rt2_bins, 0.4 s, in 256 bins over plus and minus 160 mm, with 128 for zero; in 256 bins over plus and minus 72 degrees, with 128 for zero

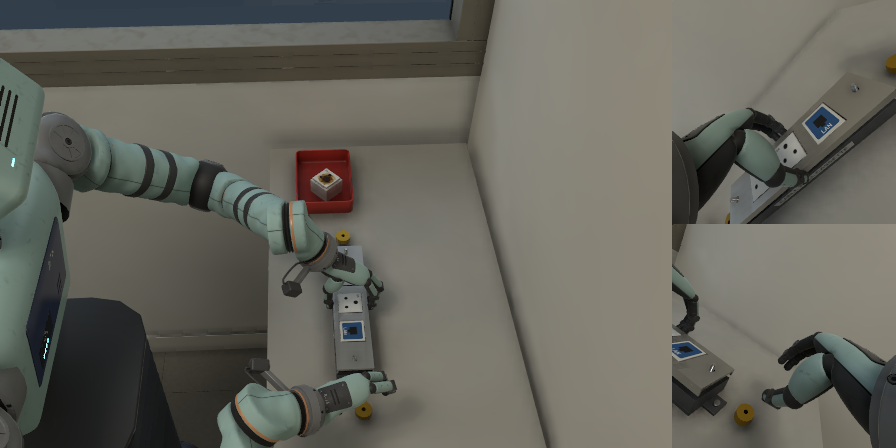R 532 -74 92, 39 38 -84, 89 7 44, 40, tips 12 13 104, 17 65 105, 4 65 105. L 527 116 45, -2 -2 -100, -100 1 2, 53, tips 12 -7 104, 18 -72 105, 3 -73 105. Base. Camera 445 -576 1011, 6 67 -74, 100 -8 1

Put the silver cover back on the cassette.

0 128 128 128 128 128 128 128 128 128 128 128 128 128 128 128 128 128 128 126 128 128 128 135 128 128 128 128 128 128 128 128 128 128 128 128
